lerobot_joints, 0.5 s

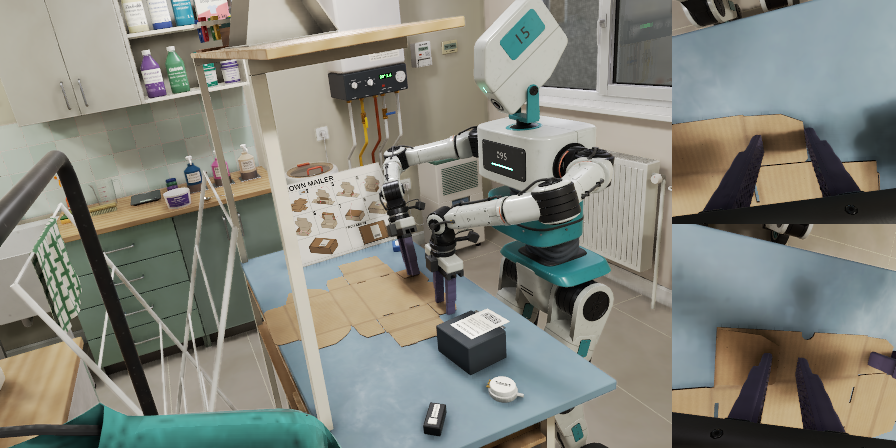R joints 78 43 -88 108 89 -65 66, 434 -73 30, 2 39 -92, 4 92 39, 30. L joints 97 36 -110 104 94 -69 63, 440 131 16, 0 -9 -100, 4 100 -9, 52. Torso joints 391. Base. Camera 1037 1250 773, -26 -90 -36, -93 33 -15
{"right_j1.pos": 78.4, "right_j2.pos": 42.9, "right_j3.pos": -88.3, "right_j4.pos": 107.9, "right_j5.pos": 89.2, "right_j6.pos": -65.4, "right_j7.pos": 65.6, "right_grip.pos": 24, "left_j1.pos": 96.8, "left_j2.pos": 36.2, "left_j3.pos": -110.2, "left_j4.pos": 103.9, "left_j5.pos": 94.0, "left_j6.pos": -68.6, "left_j7.pos": 63.4, "left_grip.pos": 41, "t1.pos": 391.5, "forward.pos": 0.0, "left.pos": 0.0, "turn_left.pos": 0.0}

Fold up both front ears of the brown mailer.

{"right_j1.pos": 77.3, "right_j2.pos": 42.7, "right_j3.pos": -88.7, "right_j4.pos": 107.2, "right_j5.pos": 88.8, "right_j6.pos": -64.0, "right_j7.pos": 64.9, "right_grip.pos": 24, "left_j1.pos": 98.0, "left_j2.pos": 35.0, "left_j3.pos": -108.6, "left_j4.pos": 103.2, "left_j5.pos": 95.9, "left_j6.pos": -70.5, "left_j7.pos": 63.6, "left_grip.pos": 40, "t1.pos": 390.6, "forward.pos": 0.0, "left.pos": 0.1, "turn_left.pos": 0.0}
